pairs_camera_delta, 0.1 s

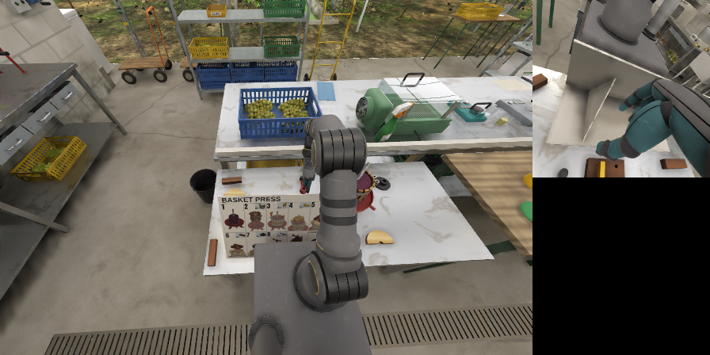R 174 28 699, 20 65 73, -44 73 -52, 35, tips 13 7 104, 12 72 105, 5 37 62. Base. Camera 807, 0 -58 -82

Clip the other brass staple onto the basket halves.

position x=-35 y=+17 z=+60 rotation rx=+1.0 ry=-10.7 rz=-13.5 grip=+1 thumb thumb_x=+0 thumb_y=+0 thumb_z=+0 index index_x=+0 index_y=+0 index_z=+0 middle middle_x=+0 middle_y=+0 middle_z=+0
